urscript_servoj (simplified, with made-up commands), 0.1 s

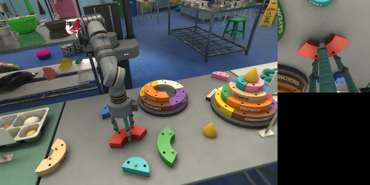R joints 36 -50 63 71 -14 54 -43, 636 23 22, -1 0 -100, 68 -73 0, 65. Torso joints 776. Base. Camera 1134 49 582, -81 9 -57, 18 98 -10
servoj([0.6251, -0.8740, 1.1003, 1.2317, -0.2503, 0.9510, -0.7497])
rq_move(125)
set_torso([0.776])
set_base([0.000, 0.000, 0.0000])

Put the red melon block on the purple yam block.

servoj([0.6260, -0.8759, 1.0972, 1.2352, -0.2501, 0.9505, -0.7442])
rq_move(144)
